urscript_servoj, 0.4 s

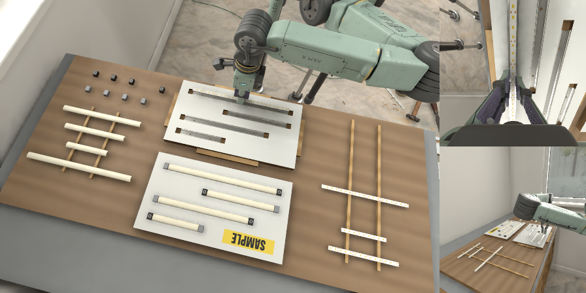R joints -43 106 77 135 70 87 -8, 512 -152 66, 0 0 -100, 100 8 0, 9. Torso joints 591. Base. Camera 947 -102 737, -36 -9 -93, -30 95 3
servoj([-0.7533, 1.8577, 1.3491, 2.3593, 1.2159, 1.5198, -0.1382])
rq_move(235)
set_torso([0.591])
set_base([0.000, 0.000, 0.0000])

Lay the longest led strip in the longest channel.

servoj([-0.7543, 1.8490, 1.3720, 2.3676, 1.2382, 1.5072, -0.1396])
rq_move(241)
